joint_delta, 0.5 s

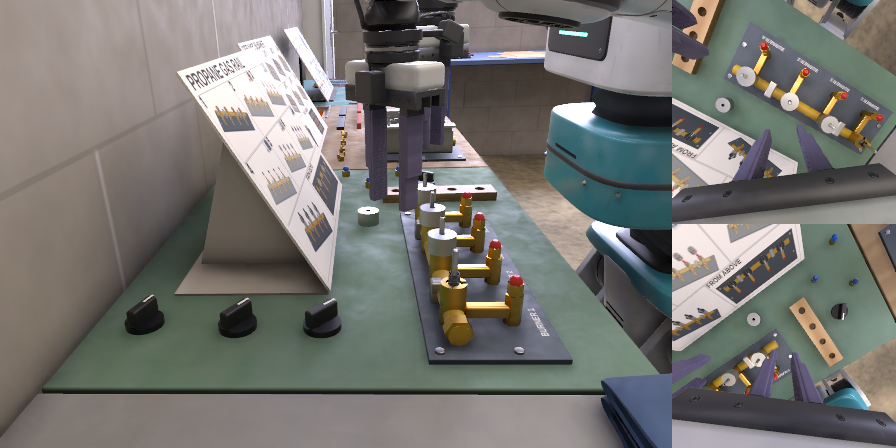R joints 125 24 -107 119 -62 74 129, 327 -59 129, 0 1 -100, -68 -73 -1, 26. L joints 102 34 -93 112 101 -91 116, 393 112 95, -1 1 -100, -62 79 1, 47. Torso joints 293. Base. Camera 431 757 316, 5 -93 -37, -100 -4 -3

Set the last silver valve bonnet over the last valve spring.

R529779427632434568331500 L457282480321461541470500 B500500500
